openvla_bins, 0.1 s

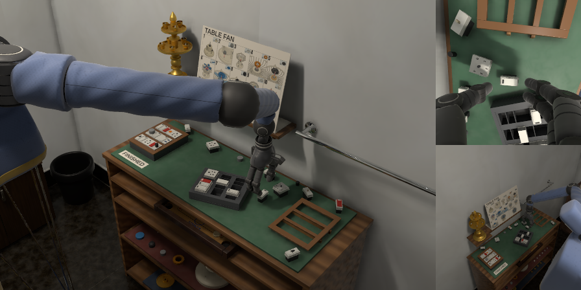R 170 145 1827, 4 80 59, -63 48 -61, 63, tips 0 -43 176, 15 42 178, -15 42 178. Base. Camera 1238, -1 -83 -56

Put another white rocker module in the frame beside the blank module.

128 128 128 128 128 128 107 128 128 128 128 128 128 128 128 128 128 128 128
